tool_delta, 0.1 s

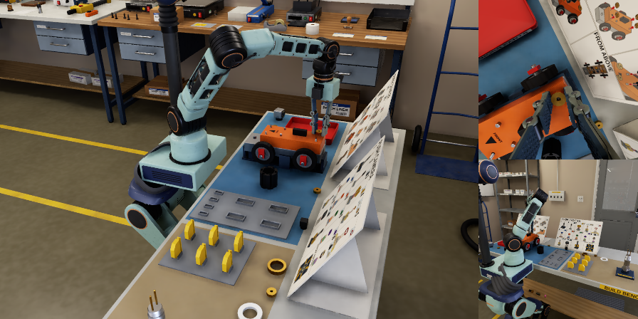R 260 708 1377, 0 100 0, 83 0 -56, 23. Base. Camera 848, -1 51 86, 100 3 0

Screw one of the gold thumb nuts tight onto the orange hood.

R502498502500500560477 B500500500
